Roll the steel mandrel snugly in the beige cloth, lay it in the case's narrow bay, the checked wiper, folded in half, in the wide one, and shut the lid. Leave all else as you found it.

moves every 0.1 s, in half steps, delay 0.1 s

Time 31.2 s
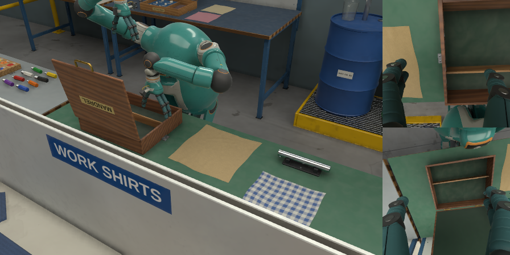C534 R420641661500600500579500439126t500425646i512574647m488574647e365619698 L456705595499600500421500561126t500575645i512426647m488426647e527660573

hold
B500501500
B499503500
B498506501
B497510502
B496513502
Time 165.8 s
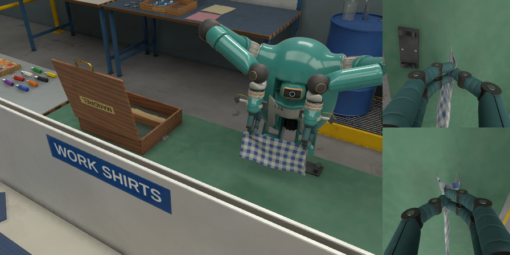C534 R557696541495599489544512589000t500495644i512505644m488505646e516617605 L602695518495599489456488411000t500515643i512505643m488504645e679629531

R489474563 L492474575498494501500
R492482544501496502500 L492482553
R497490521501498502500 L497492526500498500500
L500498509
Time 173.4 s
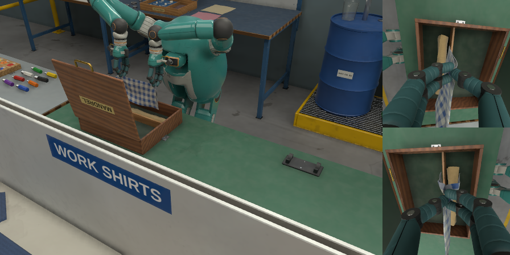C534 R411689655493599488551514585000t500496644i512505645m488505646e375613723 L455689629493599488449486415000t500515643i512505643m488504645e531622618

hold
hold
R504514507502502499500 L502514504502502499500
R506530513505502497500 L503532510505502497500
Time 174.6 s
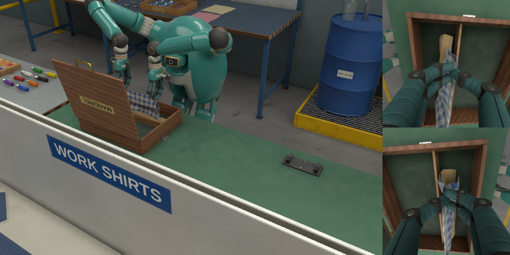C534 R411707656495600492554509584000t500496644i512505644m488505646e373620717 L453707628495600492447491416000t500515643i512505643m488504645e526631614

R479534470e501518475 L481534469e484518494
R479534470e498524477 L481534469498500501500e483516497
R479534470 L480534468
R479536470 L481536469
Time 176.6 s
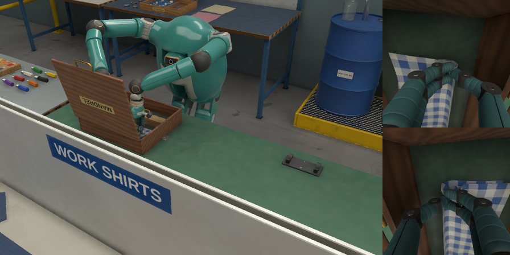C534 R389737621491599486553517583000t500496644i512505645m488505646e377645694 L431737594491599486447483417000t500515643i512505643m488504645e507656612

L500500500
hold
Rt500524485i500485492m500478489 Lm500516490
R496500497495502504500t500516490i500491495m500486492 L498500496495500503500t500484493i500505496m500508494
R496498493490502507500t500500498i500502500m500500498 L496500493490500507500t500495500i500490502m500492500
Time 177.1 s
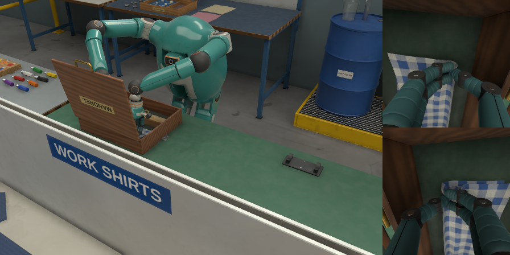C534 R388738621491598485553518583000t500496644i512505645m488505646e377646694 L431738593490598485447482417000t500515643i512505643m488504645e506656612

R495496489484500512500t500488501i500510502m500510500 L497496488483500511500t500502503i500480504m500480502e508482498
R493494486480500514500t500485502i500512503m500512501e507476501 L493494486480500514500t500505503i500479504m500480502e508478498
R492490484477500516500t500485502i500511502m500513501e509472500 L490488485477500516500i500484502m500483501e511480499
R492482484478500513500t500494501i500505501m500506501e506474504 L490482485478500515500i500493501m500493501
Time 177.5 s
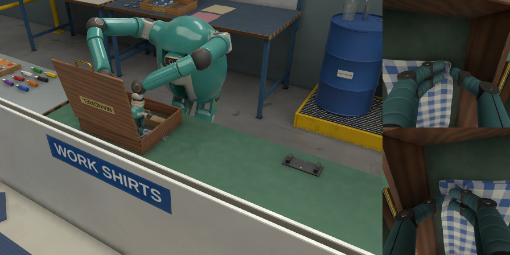C534 R387737618482595473551533580012t500485645i512514646m488514646e378642694 L429737591482595473449467420013t500516645i512486647m488487646e508653612

R497464490486498509500t500499500m500501500 L492462493486500509500t500501500
R501448502495500503500 L504448503i500501500
R508426503495500503500 L516428510502500499500m500501500
R516416506495500503500t500501500 L533422517509500496500
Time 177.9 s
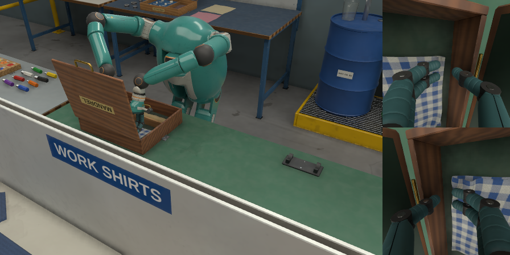C534 R386728616477590464549543576019t500481646i512518647m488517647e378636697 L429727589478591465451458423019t500518646i512482647m488482647e511648612

R524400504492500506500e511438528 L551412522514500491500e549440505
R529388504488500508500 L567406528516500488500
R531382505488500508500 L579412526516500488500
R530384507488500508500e519440535 L587428520519500489500
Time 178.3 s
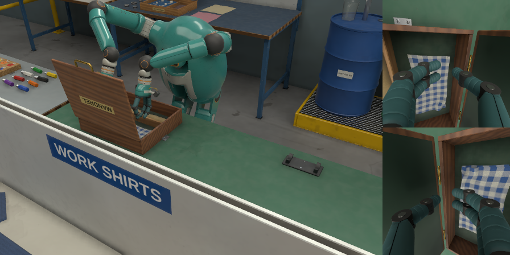C534 R391706617473586457546550573018t500482645i512518647m488517647e380624703 L441708595483595473449469420018t500518646i512483647m488483647e521636613

R531382505486500509500e524440535 L601446506517500489500
R533380504486500509500e524446535 L616462497517500489500
R531382505488500508500e523452533 L624472493517500489500
R529382504488500508500e524456531 L623472491515500490500
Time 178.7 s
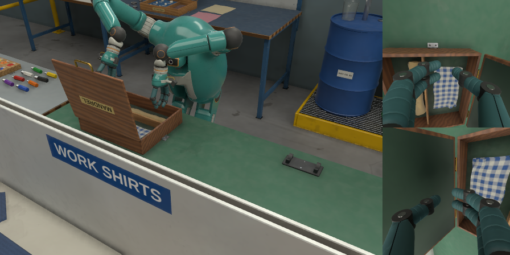C534 R398680619468580449543560567018t500482645i512518647m488517647e384611711 L464698596490598485447482417018t500518646i512483647m488483647e540631614

R523382493486500509500e519468522 L621470492514500489500
R514388482486502509500e512484507 L619474493514500489500
R499394462485502510500 L607476492514500491500
R489396445485500510500 L592478493512500492500
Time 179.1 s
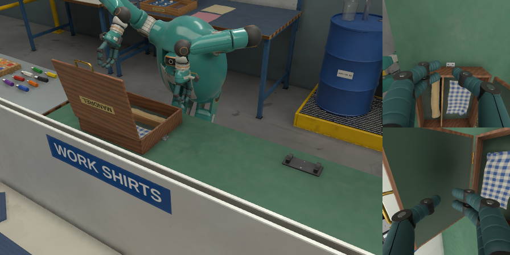C534 R402655616463572442539569561018t500482645i512518647m488517647e388604716 L490692595497600496446494416018t500518646i512483647m488483647e561630618

R485398438486500511500 L556488495
R484400439484500512500 L519496498503500496500
R486408444483500511500
R486424453486500509500
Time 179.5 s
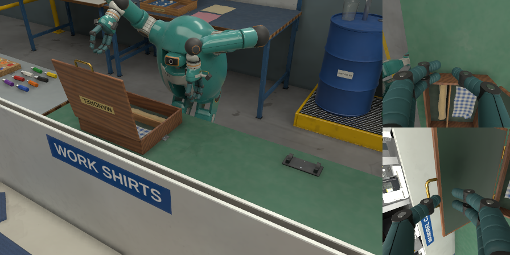C534 R399633603458562434533578552018t500482645i512518647m488517647e394603711 L500690595500600500446500416018t500518646i512483647m488483647e570631622

R493454472
R497484490496500502500
hold
hold
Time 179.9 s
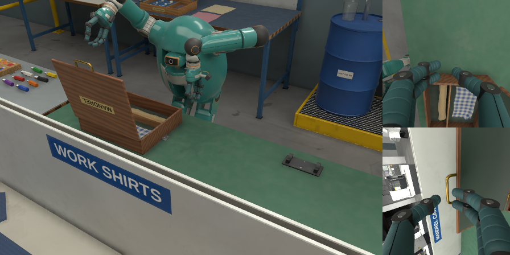C534 R398625598456558431531582549018t500482645i512517647m488517647e397602708 L500690595500600500446500416018t500518646i512483647m488483647e569631622

hold
hold
R499510485t500496500i500504500m500504500
R496520469
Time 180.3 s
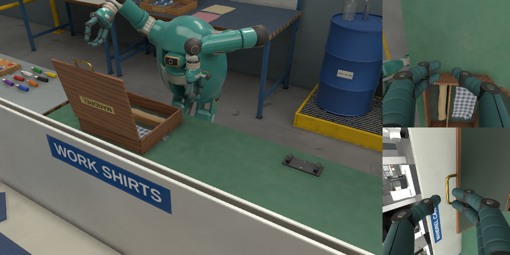C534 R398625598456558431531582548018t500482645i512518647m488517647e397602708 L500690595500600500446500416018t500518646i512483647m488483647e569631622

R493530454i500503500 L500500500
R492530448e520520464
R492532451499500503500e521522461
R492528455
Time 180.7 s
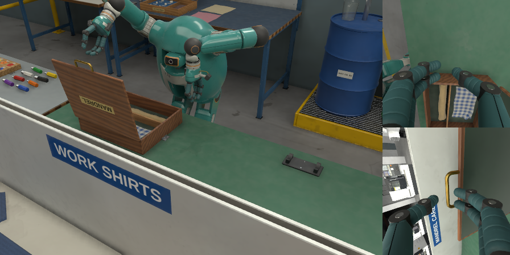C534 R396631588456558431531582548025t500478646i512521647m488521647e400606701 L500690595500600500446500416018t500518646i512483647m488483647e569632622

R490524465
R487518473
R485520478
R485518478
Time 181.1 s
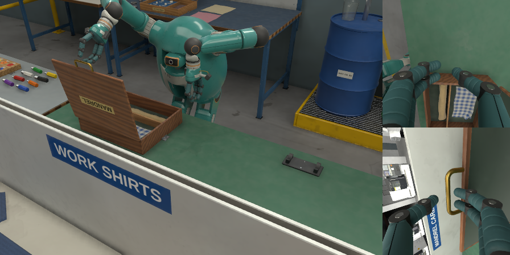C534 R394636581455557431530582548026t500478646i512521647m488521647e402611694 L500690595500600500446500416018t500518646i512483647m488483647e569632621

R489516481
R490514485
hold
hold
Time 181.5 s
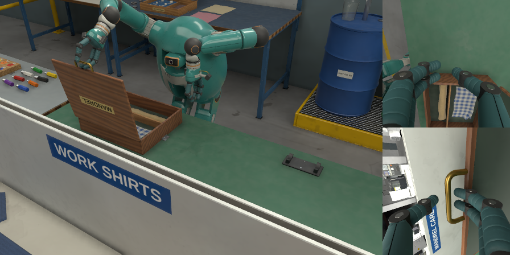C534 R391639577456557431530582548025t500478646i512521647m488521647e403615691 L500690595500600500446500416018t500518646i512483647m488483647e569632621

R500500500
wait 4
R502500499
hold
hold
hold
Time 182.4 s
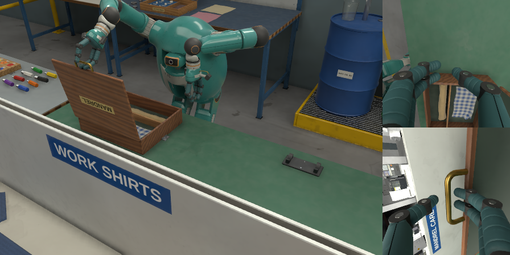C534 R392639577456557431530582548025t500478646i512521647m488521647e403615690 L500690595500600500446500416018t500518646i512483647m488483647e569632621

R501498502t500505500i500494500m500495500
hold
Rt500505500i500494500m500495500
R500502500t500505500i500494500m500495500
R500504500t500505500i500494500m500495500
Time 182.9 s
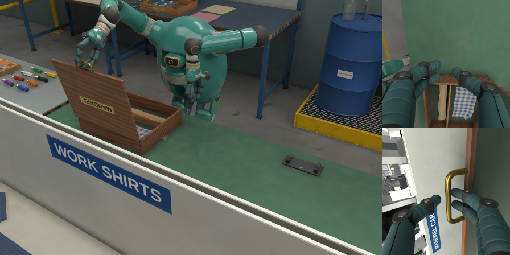C534 R392639577456557431530582548015t500483646i512515647m488516647e403615691 L500690595500600500446500416018t500518646i512483647m488483647e569632621

R501504502t500505500i500494500m500495500
R502502504t500505500i500494500m500495500
R503500505t500505500i500494500m500495500
R508498512502500499500t500505500i500495500m500495500
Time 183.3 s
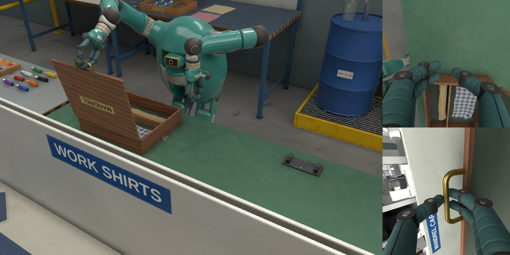C534 R392639578456557431530582548003t500489646i512508647m488510647e403615691 L500690595500600500446500416018t500518646i512483647m488483647e569632621

R515496522t500501500i500496499m500495500
R526494541502500499500t500507497i500495497m500496498
R539492557504500498500t500517491i500487493m500489494
R549494574503500496500t500527484i500481490m500483490
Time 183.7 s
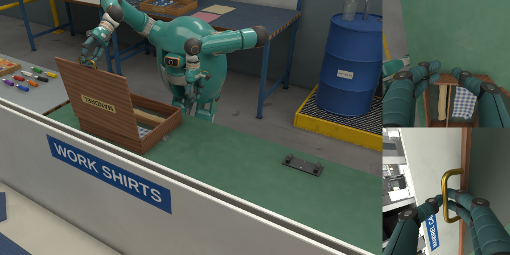C534 R396639584456558432531581549000t500491646i512505647m488506646e401611695 L500690595500600500446500416018t500518646i512483647m488483647e569632621

R557498586505500496500t500524485i500481490m500483491e489454559
R560506591505500496500i500482490e490460558
R562512590505500497500i500482490e481478547
R562520590507500496500m500484492e470498535
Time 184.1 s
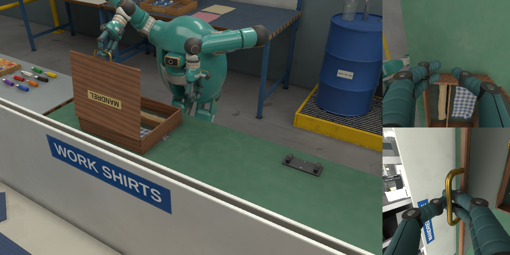C534 R407640602457561433533579551000t500499642i512501645m488502644e398603707 L500690595500600500446500416018t500518646i512483647m488483647e569631622

R561524588e471502527
R557532586505500496500e472510516
R557538586506500495500i500482490e483504515
R557544581507500496500t500519488m500484491
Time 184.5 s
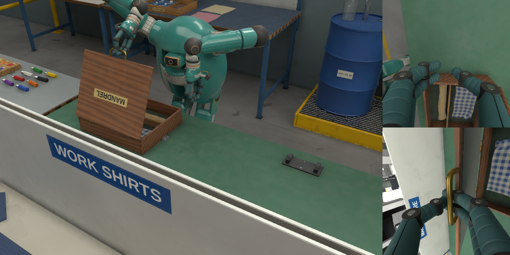C534 R419647621459564435535577554000t500499642i512501645m488502644e392603712 L499690595500600500446500416018t500518646i512483647m488483647e569632622

R556550579509500496500e496500502
R555556576514500491500e491510491
R552564575518500487500
R550570571520500486500i500481489
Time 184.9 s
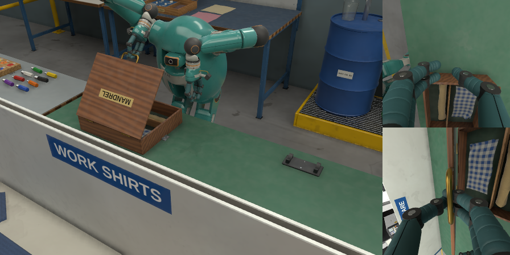C534 R430659638462570440538571559000t500499642i512501645m488502644e390604713 L499690595500600500446500416018t500518646i512483647m488483647e569631622

R548574566521500488500
R545580560522500487500
R541586558522500485500t500519487e507516472
R539590552522500485500e504522467
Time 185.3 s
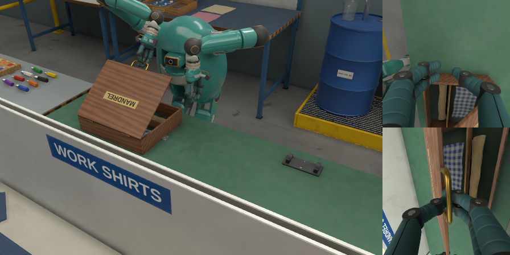C534 R439676651468581451544558568000t500499642i512501645m488502644e391607708 L499690595500600500446500416018t500518646i512483647m488483647e569631622

R534594546522500485500e503530461
R531598541522498485500e502540454
R526602536522498487500e501548451
R521606530519500489500e503556447
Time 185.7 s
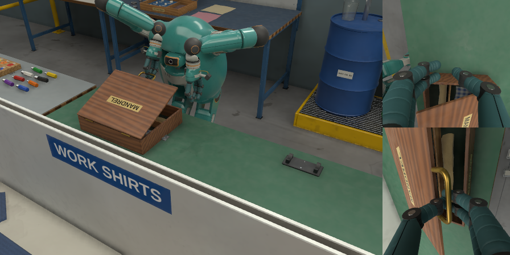C534 R445697661477590463548543576000t500499642i512501645m488502644e392613700 L499690595500600500446500416018t500518646i512483647m488483647e569631622

R518606523514500491500e508558447
R512588516508500494500e507554454
R507570510507500496500e506548466
R504554505505500497500
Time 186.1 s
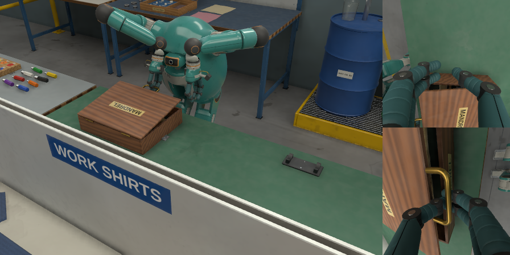C534 R447717665481594471550534579000t500499642i512501645m488502644e393625690 L500690595500600500446500416018t500518646i512483647m488483647e569632621

R504544503504500498500
R503536501503500496500
R501528502
R501516502
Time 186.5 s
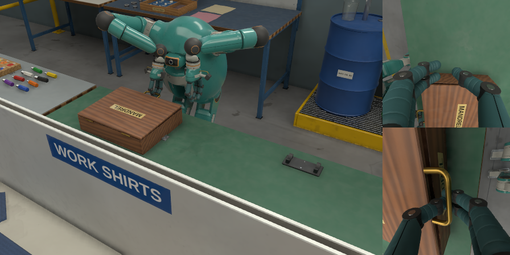C534 R448726666483595474551531580000t500499642i512501645m488502644e393632686 L500690595500600500446500416018t500518646i512483647m488483647e569632621

hold
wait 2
Rt500507496i500494496m500494497
R502496504t500495502i500504501m500503501
R504492505t500486503i500513501m500512502
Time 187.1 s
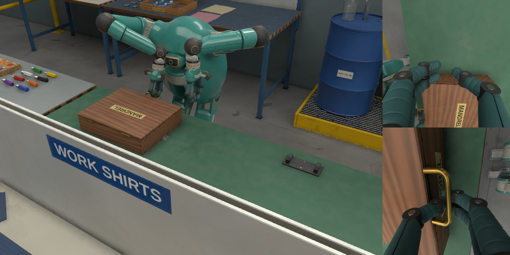C534 R448727666483595474551531580000t500499642i512501645m488502644e393634685 L500690595500600500446500416018t500518646i512483647m488483647e569632621

R505486506t500482502i500516501m500517502
R506480508i500515501
R504474509
R504472509e505474511
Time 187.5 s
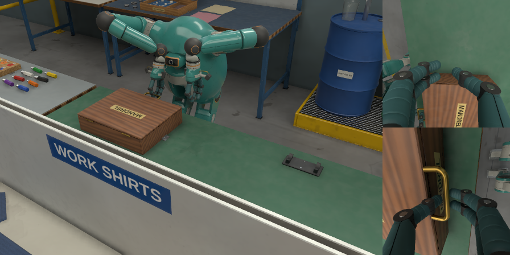C534 R449725667483595474551531580016t500482645i512515646m488516646e393632685 L500690595500600500446500416018t500518646i512483647m488483647e569632621

R504472509i500502500
R503460510
R499448512
R487430511
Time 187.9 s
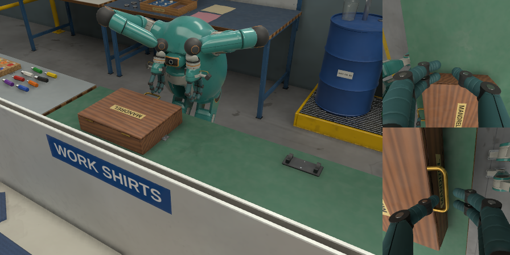C534 R450718669483595474551531580023t500479645i512519647m488520647e393627688 L500690595500600500446500416018t500518646i512483647m488483647e569632621

R475420512e467450565
R469414513e462450577
R469416513e465460575
R472432511
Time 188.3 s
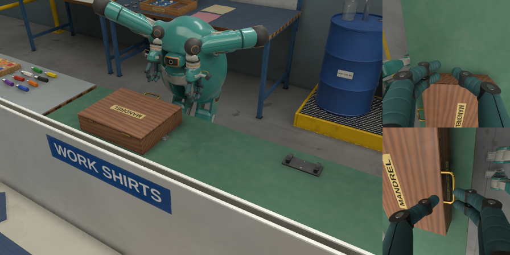C534 R445701672483595473551532580023t500479645i512520647m488520647e387616701 L500689595500600500446500416018t500518646i512483647m488483647e569632622

R478448506
R488474503
R497490499
hold
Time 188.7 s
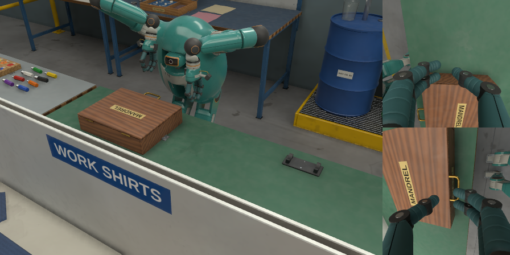C534 R441690673484595473551531580023t500479645i512520647m488520647e382613711 L500690595500600500446500416018t500518646i512483647m488483647e569632622

hold
hold
hold
hold
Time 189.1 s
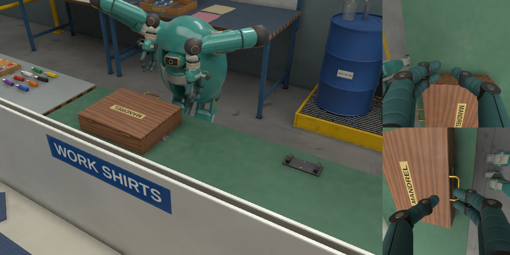C534 R441690673483595474551531580023t500479645i512520647m488520647e382613711 L500690595500600500446500416018t500518646i512483647m488483647e569631622

hold
hold
hold
hold
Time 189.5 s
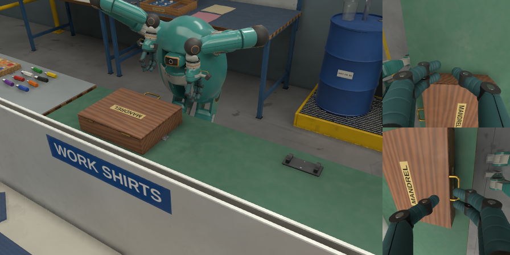C534 R441690673483595474551531580023t500479645i512520647m488520647e382613711 L500690595500600500446500416018t500518646i512483647m488483647e569631622

hold
hold
hold
hold
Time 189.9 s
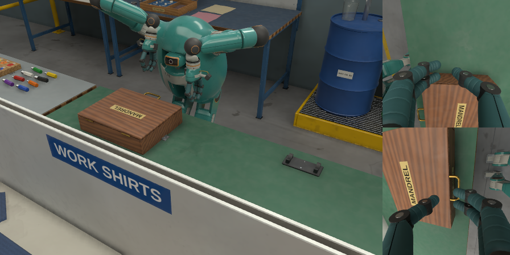C534 R441690673483595474551531580023t500479645i512520647m488520647e382613711 L500690595500600500446500416018t500518646i512483647m488483647e569631622

done
